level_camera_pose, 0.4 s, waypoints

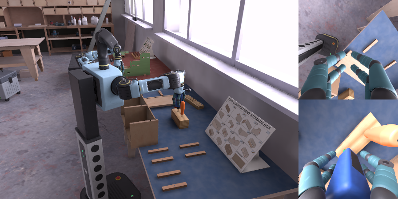R 221 732 1490, 1 100 0, -55 0 -83, 55, tips 19 -35 131, 19 36 131, -19 36 131, -19 -36 131. L -266 618 1808, 1 100 -1, 56 0 83, 12, tips 19 14 131, 19 -14 131, -19 -14 132, -19 14 131. Base. Camera 1735, 0 43 90, 100 1 0
R555683623501600500445500417055t500500500i500500500m500500500r500500500 L434654702501600499556500583012t500500500i500500500m500500500r500500500 B500500500

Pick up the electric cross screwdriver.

R555683623501600500445500417046t500505500i500495500m500495500r500505500 Li500500501r500501500
